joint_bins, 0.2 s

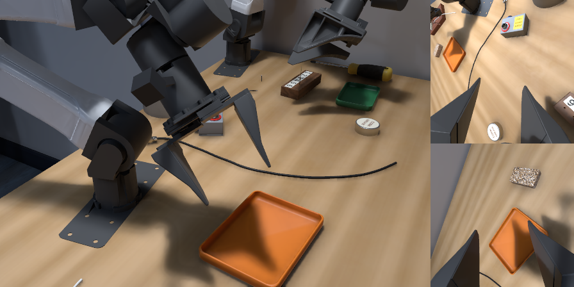R joints 7 -62 151 50 109 -116, 260 -367 133, 64 -24 -73, -72 -51 -47, 75. L joints 24 7 113 59 43 32, 244 66 125, -27 -68 -68, -24 73 -64, 64. Camera 374 -735 409, -29 80 -52, 94 34 0

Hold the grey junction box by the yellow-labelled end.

128 128 128 128 128 128 255 156 125 120 132 153 115 218
